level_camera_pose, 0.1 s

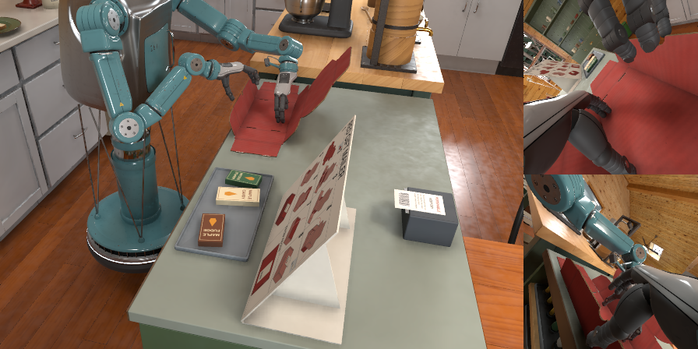R -37 655 1499, 44 87 22, 77 -49 40, 81, tips 15 -3 124, 21 92 125, 3 95 125. L 101 724 1464, 11 99 -4, 22 2 98, 95, tips 13 10 123, 21 -99 124, 4 -100 124. Base. Camera 739, 2 56 83, 100 -4 0
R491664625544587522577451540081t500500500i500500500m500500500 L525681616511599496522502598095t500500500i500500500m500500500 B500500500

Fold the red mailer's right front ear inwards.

R485661621542587526581451532076t500504500i500501500m501498500 L525684617510599497522501598078t502490502i500507501m500505501
